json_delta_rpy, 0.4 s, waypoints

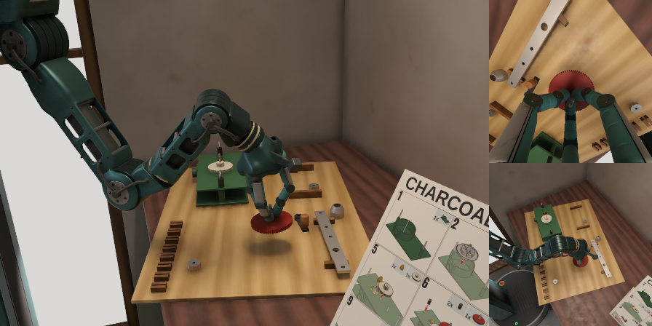R 493 -226 96, 14 0 -99, -99 3 -14, 6, tips 0 -11 152, 10 6 152, -10 6 152. Base. Camera 241 -1107 562, 21 91 -37, 97 -25 -5

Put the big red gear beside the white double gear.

{"arm": {"position": {"x": -22.3, "y": 156.6, "z": 28.1}, "rotation": {"roll": 0.6, "pitch": 0.4, "yaw": 16.2}, "grip": 0.00, "thumb": {"thumb_x": 0.0, "thumb_y": 14.8, "thumb_z": -8.1}, "index": {"index_x": -20.5, "index_y": -11.7, "index_z": -13.5}, "middle": {"middle_x": 20.0, "middle_y": -11.4, "middle_z": -13.5}}}
